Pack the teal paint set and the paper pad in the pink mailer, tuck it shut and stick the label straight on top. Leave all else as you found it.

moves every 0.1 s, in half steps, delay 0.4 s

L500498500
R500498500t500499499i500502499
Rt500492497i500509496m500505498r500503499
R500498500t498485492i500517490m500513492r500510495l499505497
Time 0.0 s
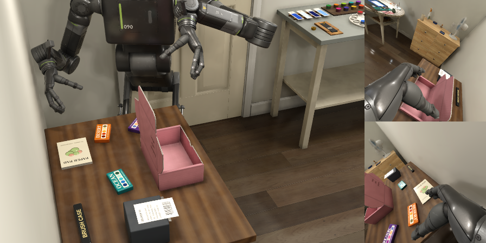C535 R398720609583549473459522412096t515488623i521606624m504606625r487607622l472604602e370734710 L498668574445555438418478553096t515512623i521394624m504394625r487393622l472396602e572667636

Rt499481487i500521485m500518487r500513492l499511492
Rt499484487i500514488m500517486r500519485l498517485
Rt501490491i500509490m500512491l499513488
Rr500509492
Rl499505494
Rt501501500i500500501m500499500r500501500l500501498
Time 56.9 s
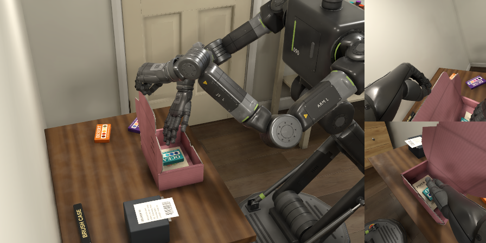C535 R510728569544589490433525431029t555604574i527643597m505653602r483645598l460623585e535700661 L475675546474593527589534469000t515459624i524450625m506450625r490460565l479460559e569683504

R502530501 L503506499r500500497l500500498
R502546501502500501500 L503512499r500499498
R502554501 L503516499502500501500l500499499
R503550499 L504518500
R502538501 L506516501
R500526500 L514512503499500502500
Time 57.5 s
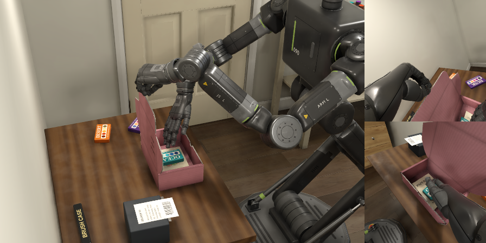C535 R510733570544589490433525431029t555604574i527643597m505653602r483645598l460623585e537702662 L475677546474593527589534469000t515459624i523450625m506450625r490459561l479460555e570683504

R502522501m499500499 L520514505499500502500i500504499m500504500
R504518502r497499502 L523516507498500504500
Rm498498502 L523520507498500504500
Rm497499502r496497504 L524528505497500505500
Rr495495505 L524532505496500507500
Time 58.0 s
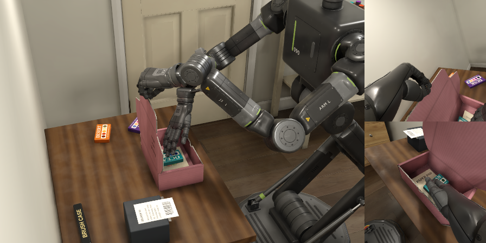C535 R510741569542590489432523430030t555604574i527643597m506655600r485647595l460623585e539705662 L477679546472592528588536469000t515459624i524450625m506450624r490459560l479459555e572687503

Rm497497504r495495505 L524538505494500508500
Rm498497503r495495505 L522542504494500508500
Rm498498503 L524548505494500508500
Rm498497504r495495505 L524556505494500508500
Rr495495506 L524562505495498506500
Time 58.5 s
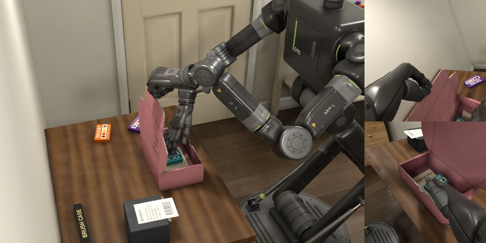C535 R510741569540591488432521430030t555604574i527643597m505656600r484647594l460623585e540705662 L483680548465590526585542469000t515460624i524451625m506452624r490459560l479459555e576691502

Rm498495505 L522556504496500509500
Rm498495505r495495506 L521544506496500512500
Rm498496503r495494506 L518544504495500511500
L512544504495500511500
Rr495494506 L504546500494500513500
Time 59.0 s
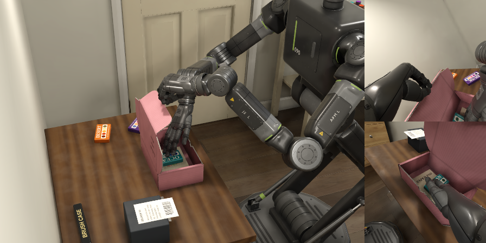C535 R510741569540591488432521430030t555604574i527643597m504654601r483646596l460623585e540705662 L490688551455587522580550467000t515460624i524451625m506452625r490459560l479459555e587702500

Rm498496504 L495544497496500512500
L489540495497500510500
Rm499496504r494494507 L489520495i499501499m500500499
Rr494493507 L493494496
L499464497
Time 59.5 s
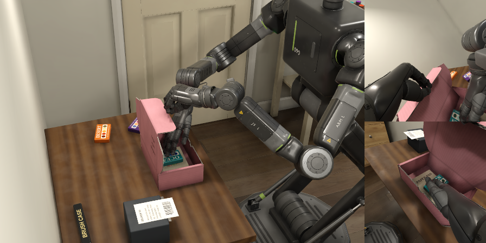C535 R510741569540591488432521430029t555604574i527643597m504653602r483646596l460623585e540705662 L492697551447583519575556465000t515460624i524451625m506452625r490459560l479459555e595708501

Rm499497504r494494506 L505444498
Rr494494506 L514430494500500496500m499503500
Rm499497504 L522430486503498490500i499503499m499504499
Rm499498503r495493506 L532444476510496480500i499502500m500502499
L537466467517494470500m500500499
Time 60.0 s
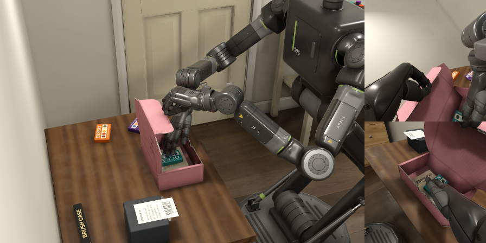C535 R510741569540591488432520430029t555604574i527643597m504652603r483645597l460623585e540705662 L491694551444581518573558464000t515459624i524450625m507450625r490459560l479459555e595708501

Rm499499502 L539494457525490459500
Rm499499501r495492508 L539512448532488453500
L537526443536486451500
Rm499499501 L535530439536486451500
L532532435537486452500
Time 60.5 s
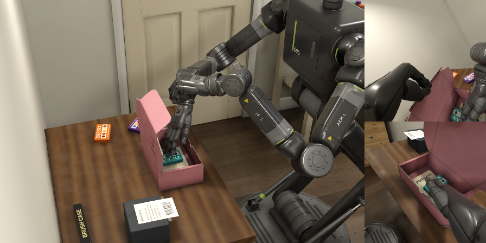C535 R510741569540591488432520430029t555604574i527643597m504653603r482645597l460623585e540705662 L498684546456587523582549471000t515459624i524450626m506451625r490459560l479459555e592702496

Rr495493507 L528534434538486454500
Rm499500499 L524538429542484456500
Rm499500499 L520538427541484458500
Rm499501498r495494507 L515536425542484460500
Rm499501498 L511534428543486463500
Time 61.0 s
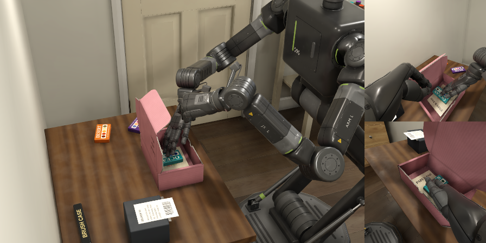C535 R510741569539591488432520430029t555604574i527643597m504652604r482644598l460623585e540705663 L509691530491586551599513494000t515459624i524450626m506450625r490459560l479459555e598700489

Rm499501497r495494506 L509532428545486464500
Rm499501497r495491508 L507528432545486467500
Rm499501496 L506522434546484469500
Rm499502495r494495505 L504520437547484472500
Rm499502495r494494505 L503514448540488477500
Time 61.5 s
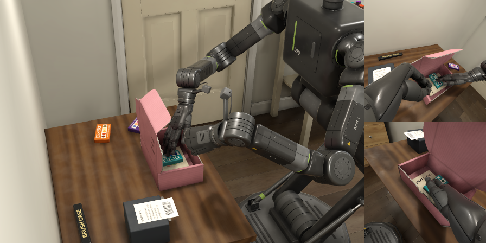C535 R510741569539591488431520430029t555604574i527643597m504652604r482645598l460623585e540705663 L514699515507564576598483505000t515459624i524450626m506450625r490459560l479459555e603701487

Rm500501498 L501508462532492485500
Rm501498503 L500502482518496491500
Rr495493507
Rm500498504r495493508
Rm500499502r495492508
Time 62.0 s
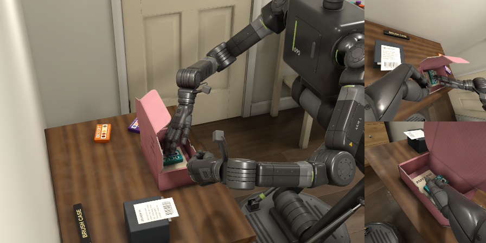C535 R510741569540591488432521430030t555604574i527643597m504654599r482646596l460623585e540705663 L515702500508526596591458504000t515459624i524450626m506450625r490459560l479459555e602700486

hold
Rm500500501
Rm500500501
Rr495492508 L497500501
Rm500498502 L495500502
Rr495492509 L496500503
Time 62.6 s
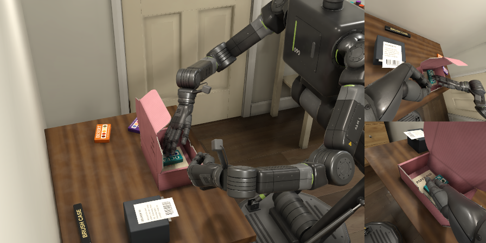C535 R510741569539591488432520430029t555604574i527643597m504653602r482645597l460623585e540705662 L515702499508523597590456503000t515459624i524450626m506450625r490459560l479459555e602700486

hold
Rm499500499
Rm499500499
Rm499500500r495491509 Lt503497499i501497501
Lt524487495i505472504m501487505r500502504l501501501
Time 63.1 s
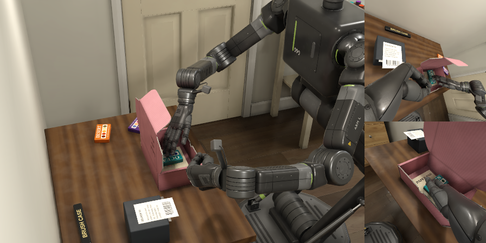C535 R510741569539591488431520430029t555604574i527643597m505653602r482645597l460623585e540705662 L515703499508523597590456503000t515459624i524450626m506450625r490459560l479459555e602699487

Lt541473484i509440496m502452507r499497533l501502515
Lt542461470i507422476m500416491r494460558l494486541
Lt522456461i502437468m497418474r490405537l484445544
Lt498462465i496465476m497449472r493402500l480419514
Rr495490508 Lt492479480i495487488m498481484r499440478l485438490
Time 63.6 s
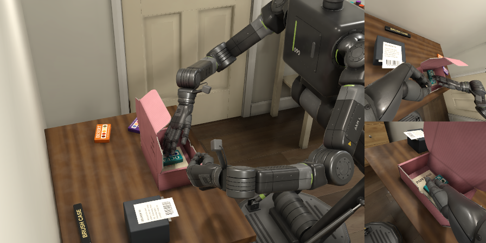C535 R510741569539591488431520430029t555604574i527643597m504654602r482645598l460623585e540705663 L515703499508523597590456504000t523456623i526442628m506448626r490459561l479460555e602699487

Lt493491492i496496496m499493493r501481485l497471482
Rr494492507 Lt496497499i498498497r501495495l501492492
Rr494491508 L495498506i500497497m500498498r500498498l501495495
L488498514t498499500
Rr495492508 L478498527l500499499
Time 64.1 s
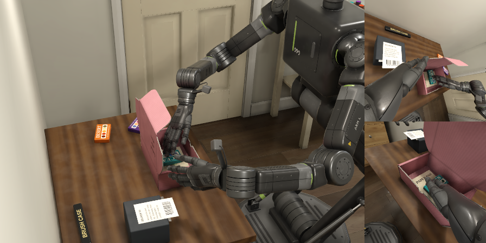C535 R510741569539591488431520430029t555604574i527643597m504653602r482645598l460623585e540705662 L515703499508523597590456504029t559398575i528359600m505349605r482358601l459384592e602699486

L467498540t501500500
Rm500499500 L462498550i500498498
Rr495491509 L462500550
L476500544498498499500i500498498
Rm500499502 L496500531t499500500
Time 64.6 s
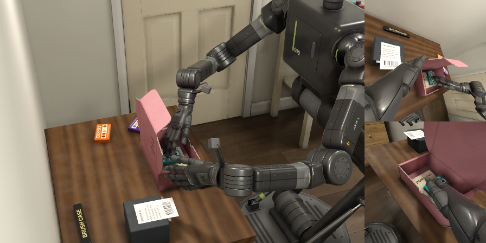C535 R510741569539591488432520430029t555604574i527643597m504654602r482645597l460623585e540705662 L513703501508523597590456504029t556396574i527357598m504347602r482355597l460377585e600700487

L514500525500494500500
L522502522500490500500
Rm500500501 L524504528500486500500i500501501
L525504535500482500500
Rm500500499 L522502542501478498500
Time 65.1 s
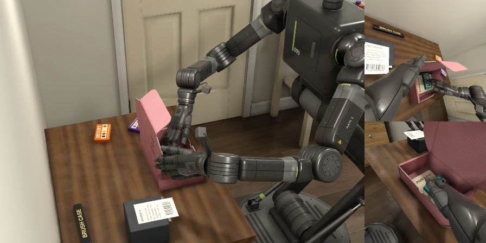C535 R510741569539591488432520430029t555604574i527643597m504653602r482645597l460623585e540705662 L506703512507524597589456504031t556396574i527355596m504347602r482355598l460377585e596701492

Rm500497503 L516502548501474498500i500500499
Rm500496504 L510500552502474501500i500501500
Rm500501498 L507500555502472501500i500499498
Rr495493507 L501498556502472501500i501499498
Rm499502496 L498498557500470500500i501499497
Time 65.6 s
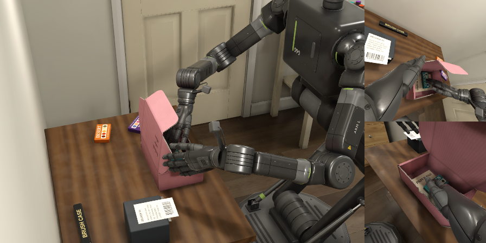C535 R510741569539591488431520430029t555604574i527643597m505653603r482645597l460623585e540705663 L511704518494524597588456517030t556396574i527357598m504346602r482355597l460377585e608709494

Rm499502496 L495500555500470500500i501499497r502499499
Rm499501496 L491500554502468501500i500499496r503499499
L497498547502472501500i500498495
Rm499499499 L510498543502478501500i500497494
L530498535500486500500i500501499r502501501
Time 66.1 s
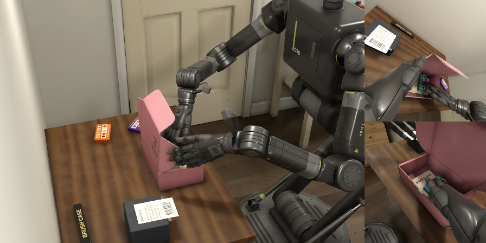C535 R510741569539591488431520430029t555604574i527643597m505652603r482645598l460623585e540705662 L512704531466525591579456541030t556396574i527357598m504346602r481356598l460377585e618718503

Rm500500501 L552498530i500502502m499502502r500501501
L558498536i500503505m499503503r499500500
L549500549500502500500i500501504m499503503
R504506504m501501500 L526504555494508499500m500501501r499500500
R502494505 L500508554485520499500
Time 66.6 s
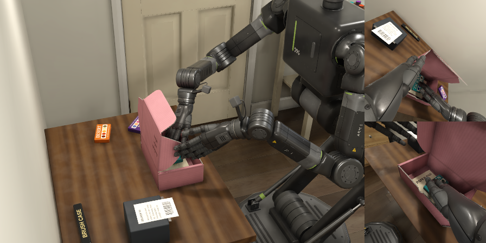C535 R510741569539591488432520430029t555604574i527643597m504653601r483645597l460623585e540705662 L514703540449524582570456556032t556396574i527355593m505344599r484355597l460377585e625724513

R502472505505502489500m500500501 L484514541474532498500m500499500
R500444504502504487500m500499501 L476524526463540497500
R496416512495506484500r498495505 L476532517459546497500
R489398526487512480500r503504496 L477536511458548499500m500499499
R480398550484516474500r505507493 L478538509458548499500m500498498
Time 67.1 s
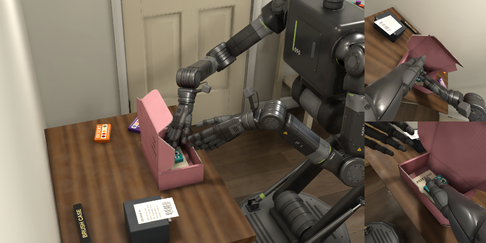C535 R510740569540591489432522430030t555604574i527643597m505654601r481644598l460623585e539705662 L523704551453528584573458554030t556396574i527356597m504347602r483355597l460377585e628726516

R468412573481520471500 L479538510458548499500
R457432592478520471500r502504496 L482540509458548499500
R450454605479518474500 L486540506458548499500
R443472610479518474500 L489542504458546499500
R438486608480518472500 L492544503461546498500
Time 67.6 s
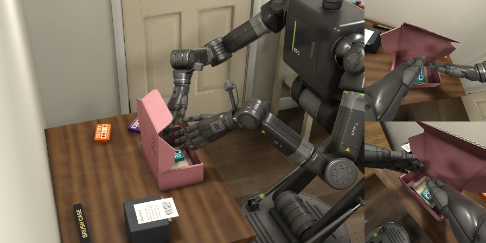C535 R509721574551584480430527434029t555604574i527643597m505653602r480641601l460623585e536700666 L518713556486556582590472535030t556396574i527357597m504346601r482355597l460377585e613718503

R432496596478520469500 L494548504463544497500
R426498577474522467500 L496550503466540497500
R426492541473526464500 L497552501474532498500
R434478494471526463500 L499552497485520499500
R450470462476524468500 L501546498493508501500
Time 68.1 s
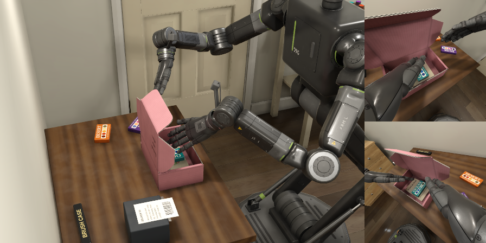C535 R496710598564564457427533440029t555604574i527643597m505653602r482645597l460623585e540696681 L515725556516581556597477504030t556396574i527357597m504346601r482355597l460377585e599709499

R467468450481518475500 L504538497
R484476461489512486500 L503528499
R495488479 L504522500m500501500
R500496496499502497500 L504520500
Lr497503503
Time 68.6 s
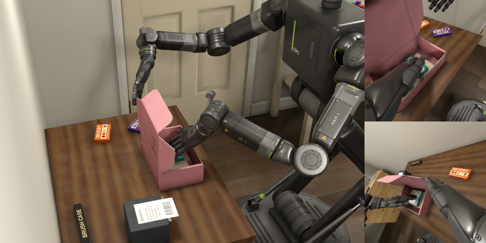C535 R478705603566529431426543447029t555604574i527643597m505653602r482645597l460623585e536696675 L515739556529589534596474486030t556396574i527357597m504346601r483355597l460377585e593707501

hold
Lm498502501r496503504
Lm498501500
Lm498502501r495503504
Lm497501499
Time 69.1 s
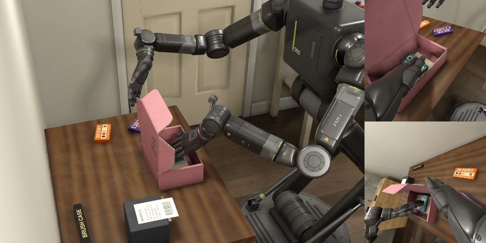C535 R477702599565523428427544448029t555604574i527643597m505653602r482645597l460623585e535696673 L514741556525591534597479487030t556396574i527356597m506346601r485354595l460377585e595708501

R499500497 Lm497502500r495504504
R497500496 Lm497500498r495504503
R497500496 Lm498499496r494504504
Lm498501498
Lm499502500r494504505
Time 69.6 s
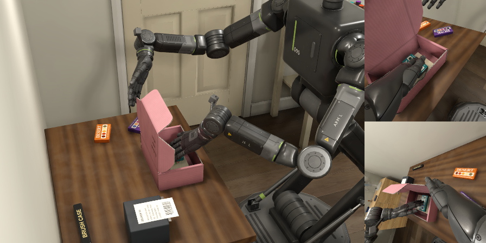C535 R476702599565523428427544449029t555604574i527643597m505653602r482645597l460623585e535696673 L514741556524591534597480487030t556396574i527356597m505346601r484354596l460377585e595708501

Lm499501501r494506507
Lm500501502
hold
R502498487 Lm500501502r494507507
R504498478 Lm501501503r494507508
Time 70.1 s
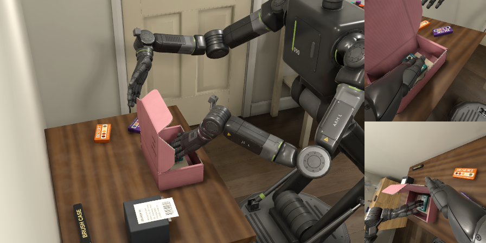C535 R476703599565523428427545448029t555604574i527643597m505653602r482645597l460623585e535696673 L514742556524591534597479486030t556396574i527356597m503346598r483352594l460377585e595708501

R511498465501500503500 Lr494508509
R516500463 Lm501502503r494509509
R522500473500502500500 Lr494510509
R529502487500506500500e521514521 Lm501502503r494510509
R534502494500510500500 Lm501504505
R537502494500514500500 Lm500503504r493509509
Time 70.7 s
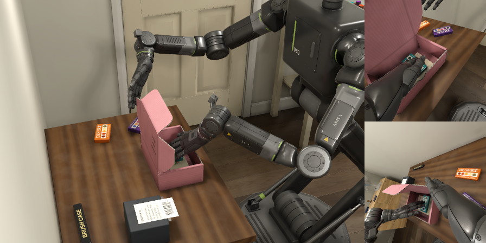C535 R478703593565524428426544449029t555604574i527643597m505653602r482645597l460623585e535697671 L514741556524591534597479486030t556396574i527356597m504346600r483353595l460377585e595708501

R539502488500518500500 Lr494509509
R541502480500522500500
R541502471500526500500 Lm501502503r494510510
R540500464498528499500m499498502
R537498460498528499500m499498503
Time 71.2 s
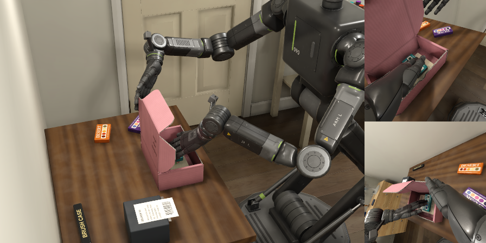C535 R485703591557525422422544456030t555604574i527643597m505654601r482645597l460623585e543702678 L514741556524591534597480486030t556396574i527356597m504347602r482354596l460377585e595708501

R536498458499528497500r500501499
R532500453499530497500m501497504 Lm501501501r495510510
R530500452498532499500
R525498454500530500500i500499502r501499500
R519498462500524500500m501497504r502500500
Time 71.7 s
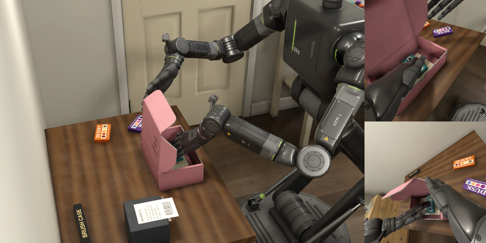C535 R492704585538525411414544475031t555604574i527644596m503656599r482645598l460623585e551706683 L514741556524591534597480486030t556396574i527356597m504347602r481355597l460377585e595708501

R502496487498504499500m501496504r502501498 Lr495511511
R488496516498484499500m501496504r502499500 Lr496511511
R470494543500468500500i500498502r501499501
R462494555500460500500i500499500r500499501 Lm499502502
R456494554500460500500i500501499r499500500
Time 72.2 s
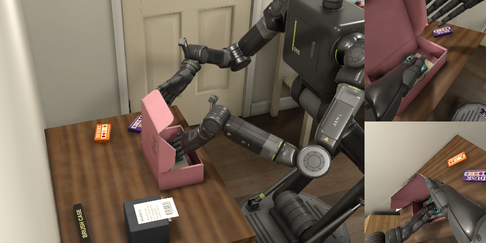C535 R497704575516525404410544496031t555604574i527644596m504655601r482646597l460623585e558713678 L514741556524591534597480486030t556396574i527356597m505347602r482354597l460377585e595708501

R455492545498466499500m500501500r499499501 L510512498
R458486526498484495500m499502498 L510500498r496511511
R462480508499502488500 L508484497m499501501
R465478494499516484500 L508460497504494491500
R467476486499524484500m500499500r500501500 L506438496507488495500m500499499r498510508
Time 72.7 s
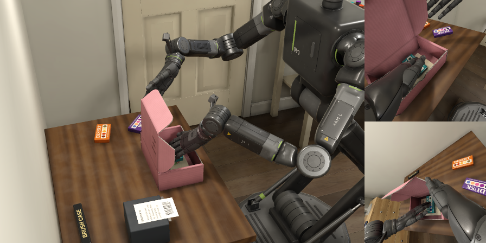C535 R489703587543524413416545470029t555604574i527644597m505652604r482645597l460623585e548703684 L514741556524591534597480486030t556396574i527356597m505347602r482355597l460377585e595708501

R468474484500528482500m500499500 L510420494515472496500r501502501
R470472483500528482500m500504495 L520416487523458498500r503494494
R468474484498526481500 L535418475529450496500m500499499r503490492
R469474482497526483500 L545420462532448494500r502491492
R469474482497526483500 L550418444536448491500r501495495
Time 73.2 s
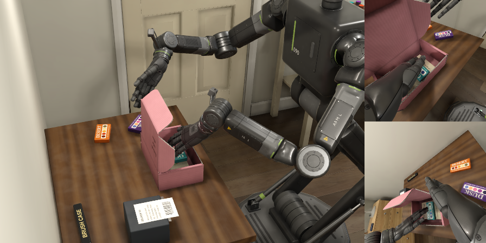C535 R479698587535518408419555479027t555604574i527644597m504648609r482646597l460623585e543700681 L515730556524589540597477493030t556396574i527356597m504347603r479367608l460377585e594706499

R468474484500528482500m500499500 L550418426538448490500r501497496
R468474484500528482500m500503496 L536420409538450490500r500498497
R468474484499526484500 L519422398539452493500
R475478488498520486500 L495430393539454493500r500499498
R482484491498514490500 L469438395539456493500r500498497
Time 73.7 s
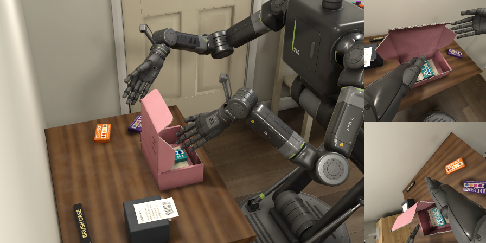C535 R471692583518512403425566494028t555604574i527644597m504650606r482645597l460623585e540699678 L523712548505575566592471526030t556396574i527356597m504346602r482356599l460377585e604708495

R491492496500508496500 L441452408537458494500
L420462423536460495500r500497497
L405472440536462495500
R504498502500500500500 L393478454538462494500r500497497
L392486475540462495500r500498497
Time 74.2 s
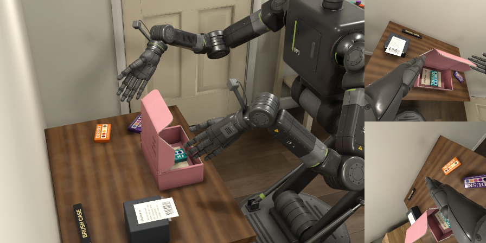C535 R464687579502511401433574507028t555604574i527644597m504650606r482645597l460623585e535696672 L519693521476548585573451548030t556396574i527356597m504346602r483357601l460377585e613706487

L398492494542462496500
L425498507535466497500
L452498512526474497500r500499498
L479498510513486500500r500499498
hold
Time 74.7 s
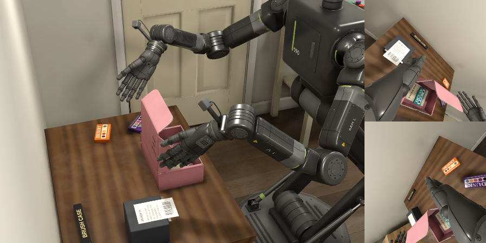C535 R464687579502511401433574507028t555604574i527644597m504650606r482645597l460623585e535696672 L496688511453523585556433549030t556396574i527356597m504346602r483355598l460377585e600704492

Rm500499500
Rm500503496
Lr499497497
hold
Lr499497496
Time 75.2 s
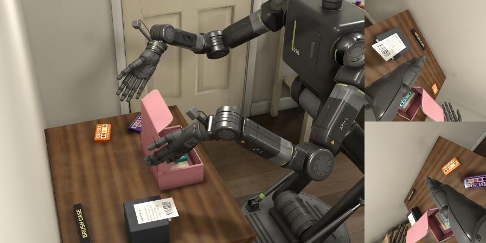C535 R464687580502511401433574507028t555604574i527644597m504650606r482645597l460623585e535696672 L487687513441511580548425546030t556396574i527356597m504346602r483358601l460377585e593705499

R504496500 L504498500r500498497
Lr500500499
Lr500501501
hold
hold
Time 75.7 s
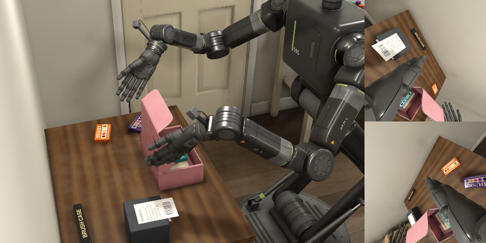C535 R464687580502511401433574507028t555604574i527644597m504650607r482645597l460623585e535696672 L487687513441511580548425546030t556396574i527356597m504346602r482355597l460377585e593705499

R506498496 L504496506
R512498490 L504496515
R520498483498500499500 L505496525
R526498479 L506498532
R533498478 L512498535
R535500479 L515496537
R536498482e505504503 L518498536
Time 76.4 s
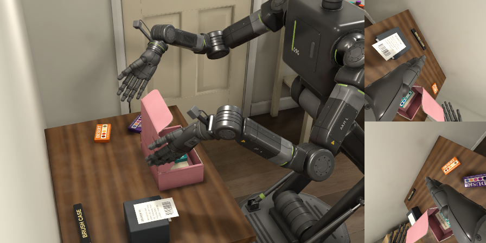C535 R465687579502511401433574507028t555604574i527644597m504650606r482645597l460623585e535697672 L487687514441511580548425546030t556396574i527356597m504346602r482355598l460377585e594706499

R534498481 L518498536
R533498478500500500500 L513498538
R531498473 L508498538
R527496469l499499501 L503498539
R522498469 L501498538
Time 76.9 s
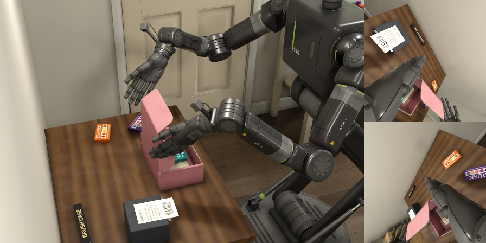C535 R472687574501510401434575507028t555604574i527644597m504650606r482645597l460623585e537699671 L489687522441511580548425546030t556396574i527356597m504346602r482355598l460377585e595709502

R520498470 L498498535l499501501
R516498472l500498502 L497498530
R513500482r501497503 L500500522
R516504490496500503500m500503496r500497503l500498502 L508504515503502504500l499502501
R526510497496498504500r500498502 L520510514501502507500m500501501
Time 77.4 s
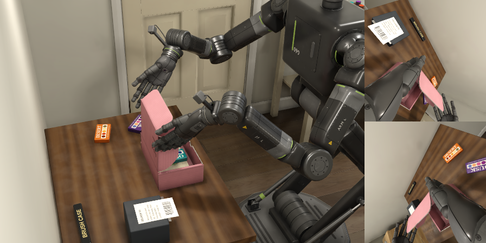C535 R478687568501511401434575507028t555604574i527644597m504650606r482645597l460624584e537700669 L491687531441511580548426546030t556396574i527356597m504346602r482355598l461376584e595711506

R535514502494498508500m499502496l500498502 L529516514500502509500r498504505l500501501
R539518506493498510500m498502496r498498502 L534520517501502512500l500502502
R539520506493498510500m497498501l500498502 L537520516501502512500r498505505
R541522507493498510500m497502496r497497503l500500501 L537522516500502513500r497505505l501501502
R539522506491498509500m497502495l500500501 L537522516500502513500m498502502r497505506l501501501
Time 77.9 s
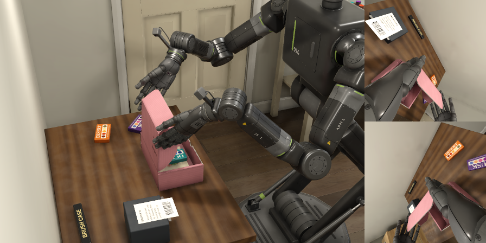C535 R482688565500511401432573508029t555604574i527644597m506652604r484646596l460622585e539702667 L492688535440511580549427547030t556396574i527356597m505346601r484352594l460378585e596712508

R539524506491498509500r497497503 L537524516500502513500m497502502r496505505l501500501
R538526508493498510500m497501496l500500501 L537526516503502513500r496505506l500499499
R538528510493498510500m498500497 L534528517503502513500r496506506l500498498
R536528509492498512500m499498502 L532530516500502513500
R534528508492498512500m501499503r496496504e545516527 L532530516500502513500r496506507
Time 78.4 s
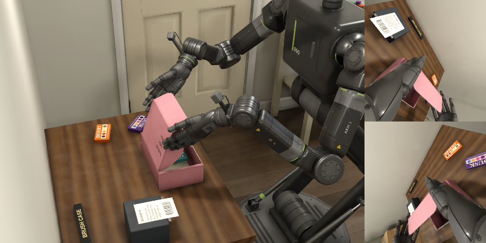C535 R491693568499508400424565505030t555604574i527644597m505654601r484647595l460622586e549709674 L501693538439508579557435551030t556396574i527356597m506347602r484353595l460379587e610720511

R532532507492498512500 L530532515500502513500r497506507
R532532507492498512500m501500503r497496505l501501498 L529534514500502513500m497500501
R530534506492498512500 L529536514500504513500r497507508
R529536505493498510500m500498502 L527536513500504513500m498500500
R527534504493498510500m499500500r498494507l500502497 L524536514501502512500m498503503
